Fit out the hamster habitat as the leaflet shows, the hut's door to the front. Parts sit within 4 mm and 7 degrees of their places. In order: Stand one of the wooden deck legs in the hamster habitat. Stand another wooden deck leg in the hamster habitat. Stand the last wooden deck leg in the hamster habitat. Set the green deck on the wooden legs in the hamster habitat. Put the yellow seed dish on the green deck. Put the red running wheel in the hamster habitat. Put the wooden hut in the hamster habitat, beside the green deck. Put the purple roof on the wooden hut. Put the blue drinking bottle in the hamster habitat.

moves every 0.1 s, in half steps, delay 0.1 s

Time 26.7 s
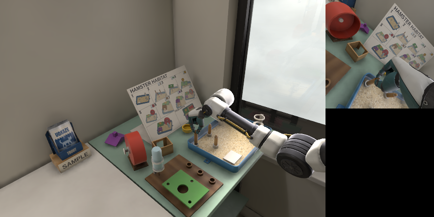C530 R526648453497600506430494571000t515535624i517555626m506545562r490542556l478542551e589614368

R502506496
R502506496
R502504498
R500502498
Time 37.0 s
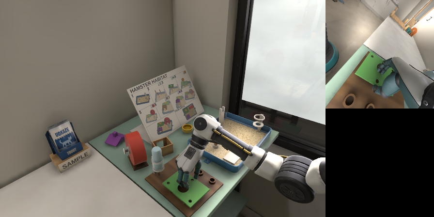C530 R514662395500600500425500433038t515520624i524572625m507572625r490540560l479540554e583622356

R557432469500542500500
R579434462500550502500t501526493r500501498l500501499
R593440461500554502500
R595440481498558500500
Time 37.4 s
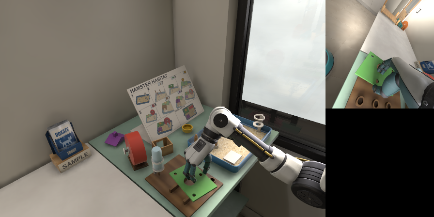C530 R526649390500600501410500456038t515520624i524572625m507572625r490542557l479541552e606629355

R591436508498560500500
R559440547498560500500
R515456577498558500500
R478474590498552500500
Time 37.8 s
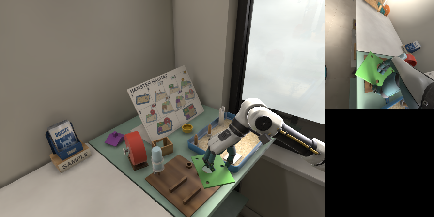C530 R540638393500600501400500494038t514520624i524572625m507573625r490542556l478541552e628621363

R463488582500544500500
R471496553500530500500
R486498523
Rt503526494r499501499l500501499
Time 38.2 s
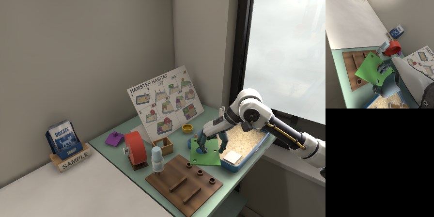C530 R535636407500600499402500519038t514520624i524572625m507573625r490542556l478541552e618622363

R502496498502500500500
hold
hold
hold
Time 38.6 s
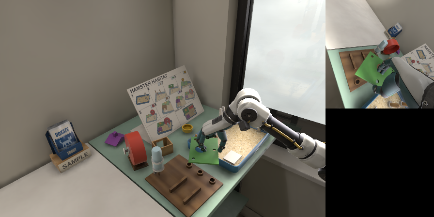C530 R535636408500600500402500520038t515519624i524572625m507572625r490543556l478542551e618623363

hold
R498496498
hold
R498496498
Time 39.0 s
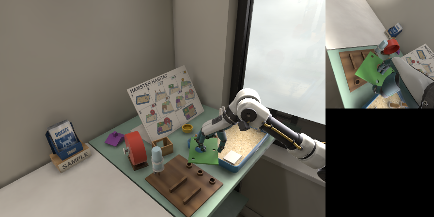C530 R535636408500600500402500520038t515519625i524572625m507572625r490543556l478542551e617623363

hold
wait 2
B503499498
B511497492
B522494484
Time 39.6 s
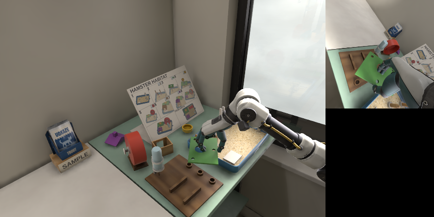C530 R535636408500600500402500520038t515519625i524572625m507572625r490543556l478542551e617623364

Rt504526493 B532492477
B539490472
B543489469
B545487467
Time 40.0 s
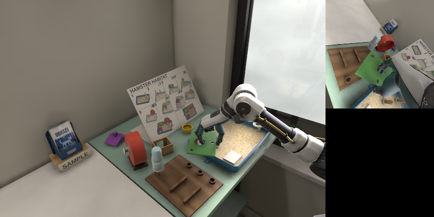C530 R535636423500600500404500527038t516519625i524572625m507572625r490543556l478542551e613623374

B545487467
B542488470
B536491475
B528493480
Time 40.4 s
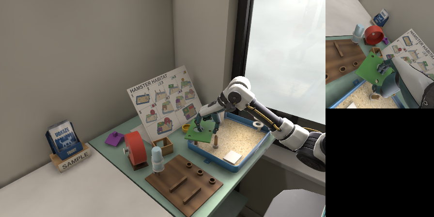C530 R537637442500600500407500536038t517519624i524572625m507572625r490543556l478542551e611623386

Rt501526493 B518496487
B508498494
hold
hold
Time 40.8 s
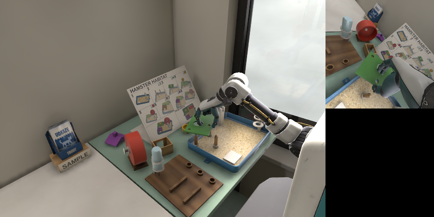C530 R538636448500600500408500539038t516519624i524572625m507572625r490543556l478542551e611623389

hold
hold
hold
hold
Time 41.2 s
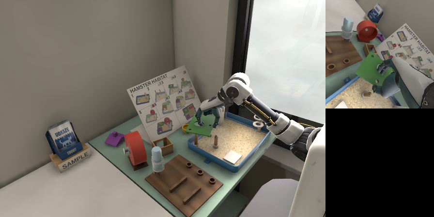C530 R539636448500600500408500539038t516519624i524572625m507572625r490543556l478542551e611623388

hold
hold
R510490501500508500500
R522490504500516500500
